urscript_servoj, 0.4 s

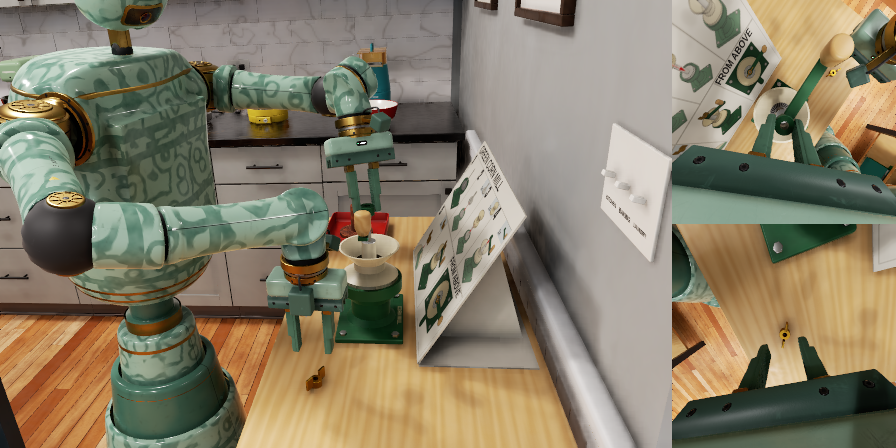R joints 83 45 -91 96 -129 97 -74, 492 -234 76, 1 1 -100, 99 12 1, 40. L joints 89 12 -74 84 -135 104 -20, 526 -31 227, 18 -26 -95, -84 -53 -1, 24. Torso joints 366. Base. Camera 770 -879 567, -31 87 -39, 95 31 -5
servoj([1.4482, 0.7842, -1.5816, 1.6721, -2.2528, 1.6866, -1.2983]) # right
rq_move(163) # right
servoj([1.5583, 0.2071, -1.2917, 1.4626, -2.3548, 1.8073, -0.3571]) # left
rq_move(200) # left
set_torso([0.366])
set_base([0.000, 0.000, 0.0000])

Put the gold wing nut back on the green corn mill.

servoj([1.4231, 0.7750, -1.5910, 1.6428, -2.2597, 1.6647, -1.2962]) # right
servoj([1.5304, 0.2070, -1.2963, 1.4674, -2.3693, 1.7772, -0.3388]) # left
rq_move(222) # left
set_base([0.000, 0.000, -0.0001])
